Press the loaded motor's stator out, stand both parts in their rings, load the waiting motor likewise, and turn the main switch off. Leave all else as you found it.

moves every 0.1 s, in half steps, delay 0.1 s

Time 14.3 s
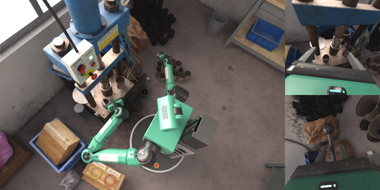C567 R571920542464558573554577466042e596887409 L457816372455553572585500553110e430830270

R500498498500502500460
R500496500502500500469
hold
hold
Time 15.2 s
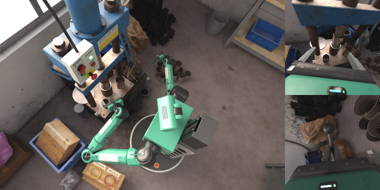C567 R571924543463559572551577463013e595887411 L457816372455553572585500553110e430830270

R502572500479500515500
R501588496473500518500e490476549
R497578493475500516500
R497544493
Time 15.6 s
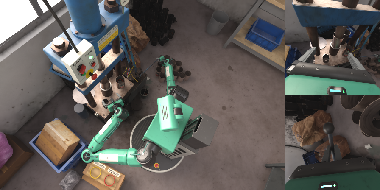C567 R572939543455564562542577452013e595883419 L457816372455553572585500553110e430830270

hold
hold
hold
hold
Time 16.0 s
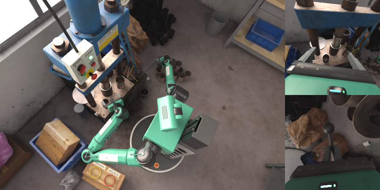C567 R572944543452565559539576448013e595881422 L457816372455553572585500553110e430831270

hold
hold
hold
hold
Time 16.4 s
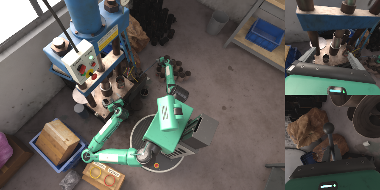C567 R572944543453565559539576448013e595881422 L457816372455553572585500553110e430830270

hold
hold
hold
hold
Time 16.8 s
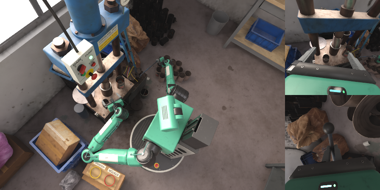C567 R572944543453565559539576448013e595881422 L457816372455553572585500553110e430830270

hold
hold
hold
hold
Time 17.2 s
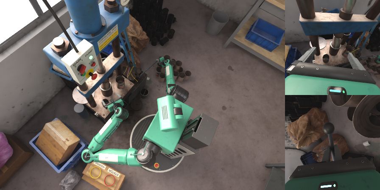C567 R572944543453565559539576448013e595881422 L457816372455553572585500553110e430830270

hold
hold
R501484496503500494500
R500444498514500486500
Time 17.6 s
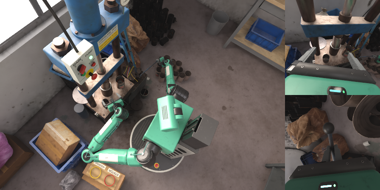C567 R572944543453565559539576448013e595882421 L457816372455553572585500553110e430830270

R500420498521500481500
R499422496521500483500e498520459
R497430495521500485500
R495432493518500487500
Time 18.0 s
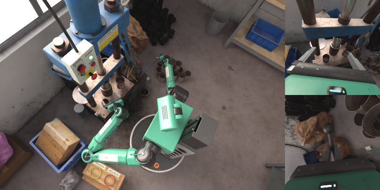C567 R572930543460562567547577457013e596885414 L457816372455553572585500553110e430830270

R495446493516500488500
R499470496
hold
hold
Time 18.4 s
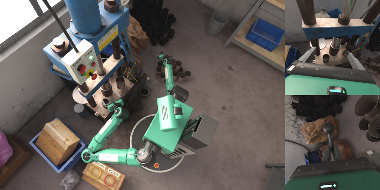C567 R571921542464558573553577465013e595887409 L457816372455553572585500553110e430830270

R497466493511498494500
R492436489518498487500
R488424484523498485500
R487422482523498485500
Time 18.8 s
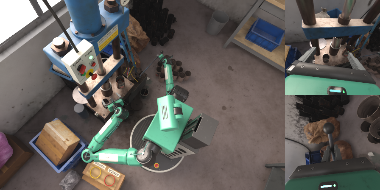C567 R570915541467555577557576469013e595888406 L457816372455553572585500553110e430830270

R482412473527498482500
R477404468531498481500
R484430475523498485500
R492464489
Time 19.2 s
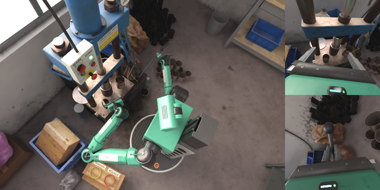C567 R566897535474544586567572483013e590892397 L457816372455553572585500553110e430830270

R499480496
hold
R502484498504498501500
hold
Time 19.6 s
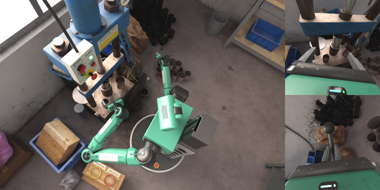C567 R565895534475543587568571485013e590892396 L457816372455553572585500553110e430830270

hold
hold
hold
hold
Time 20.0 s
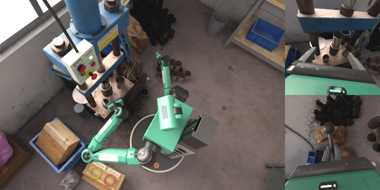C567 R565895534475543587568572485013e590892396 L457816372455553572585500553110e430830270

hold
hold
hold
hold
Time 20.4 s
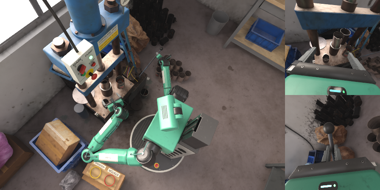C567 R565895534475543587568572485013e590892396 L457816372455553572585500553110e430830270

hold
hold
hold
hold
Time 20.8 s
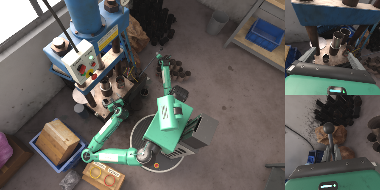C567 R565895534474542587568572485013e590892396 L457816372455553572585500553110e430830270

hold
hold
hold
hold
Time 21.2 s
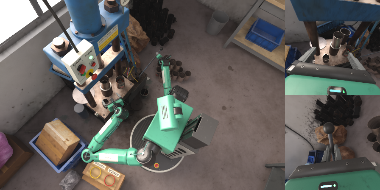C567 R565895534474543587568572485013e590892396 L457816372455553572585500553110e430830270

hold
hold
hold
hold
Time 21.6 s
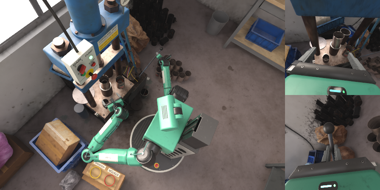C567 R565895534474543587568572485013e590892396 L457816372455553572585500553110e430830270

hold
hold
hold
hold
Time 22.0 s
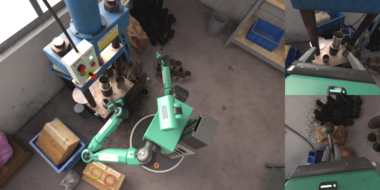C567 R565895534474542587568572485013e590892396 L457816372455553572585500553110e430830270

hold
hold
hold
L500500498500502500500
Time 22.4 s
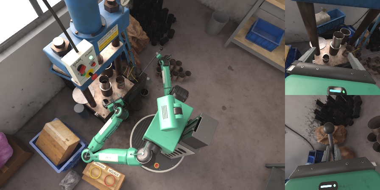C567 R565895534474542587568572485013e590892396 L457816372455553572585500553110e430830270

L496506510500504500500
L490516523500508500500
L484526538502512500500
L478534547502516500500
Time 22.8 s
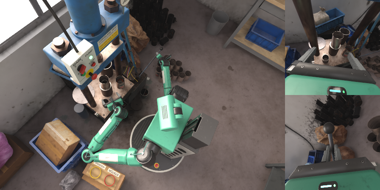C567 R565895534474542587568572485013e590892396 L456818375457554573586500551110e431831269

R502488500 L477538553500518500500
R506496503500500502500 L477538553500518500500
R516532517488500510500 L477538553502518500500
R526566530479500519500 L477536553502518500500
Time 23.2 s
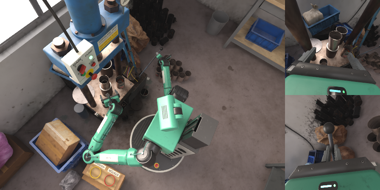C567 R566897535474543586567572484013e591891398 L450827387467554578592500539110e432835268

R526576528477500521500 L480534551500516500500
R521568522479500517500 L483530544500514500500e506512513
R516564517479500515500 L485522530502512500500
R512560512482500513500 L489514519502508498500
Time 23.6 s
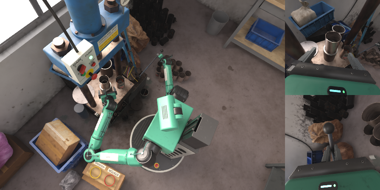C567 R570913541467553578557577472013e595888406 L446834397476553581596500528110e433837270

R509538507487500508500 L494506509
L500500502500502500500
hold
L500496498
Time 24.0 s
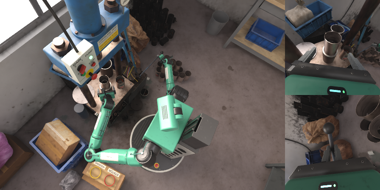C567 R571919542464557574553578466013e596887409 L445836399479553582597500525110e433837270

hold
hold
hold
L502496498
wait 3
L496508512
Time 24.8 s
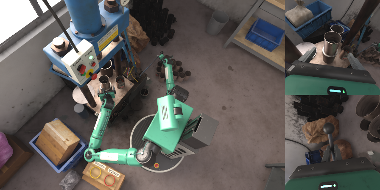C567 R571919542464557574553578466013e596887409 L445836400479553582597500525110e433837271

L492518527
L489530547
L484538560
L481544568
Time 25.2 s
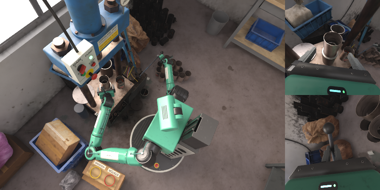C567 R571919542464557574553577466013e596887409 L443840405479553582597500525110e434838275

L479544568
L483540558
L486532548
L491520533
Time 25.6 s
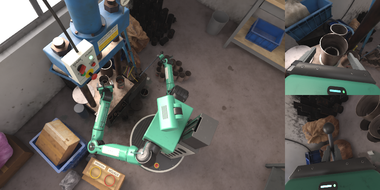C567 R571919542464557574553577466013e596887409 L439849419479554582597500525110e437841285

L495512521
L496504510
L500500502
hold
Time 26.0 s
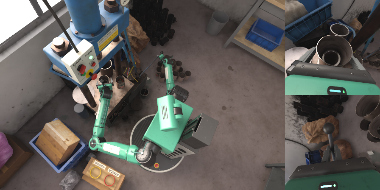C567 R571919542464557574553577466013e596887409 L438853425479553582597500525110e439841290

hold
hold
R502504500500502500532 L500498498500500500460
L500498498500500500460e506508503
L500498498500500500460e506508503
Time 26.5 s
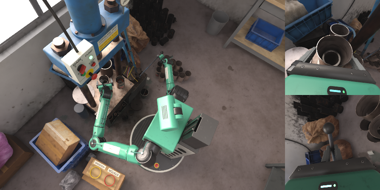C567 R571919542464557574553577466024e596887409 L438853425479553582597500525100e439841290

L500498498500500500460e502504502
R501498496 L500494498500500500490e500498502
R507488483 L500476498500500500490e495490503
R513472466500498500500 L500452498502500500490e491478507
